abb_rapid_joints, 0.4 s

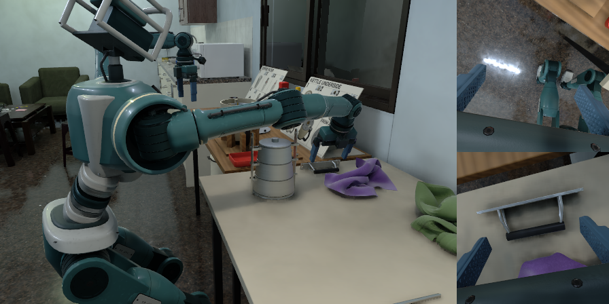R joints 99 17 -119 37 -41 69 117, 668 -161 62, 13 40 -91, 95 -30 0, 110. L joints -14 126 33 111 127 -90 36, 366 312 234, 0 0 -100, 0 -100 0, 110. Torso joints 255. Base. Camera -186 -929 455, 48 81 -32, 86 -52 -1
T_ROB_R: MoveAbsJ [98.9,17.4,-119.4,36.8,-41.1,68.9,117.1], vmax, fine, tool0;
T_ROB_R: g_MoveTo 109.6;
T_ROB_L: MoveAbsJ [-14.4,125.7,32.8,110.9,127.3,-90.1,35.9], vmax, fine, tool0;
T_ROB_L: g_MoveTo 110.0;
Set_torso [254.8];
Set_base [0.0,0.0,0.0];

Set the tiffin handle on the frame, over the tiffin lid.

T_ROB_R: MoveAbsJ [94.7,15.4,-119.0,34.0,-41.4,66.5,115.7], vmax, fine, tool0;
Set_base [0.0,0.1,0.0];
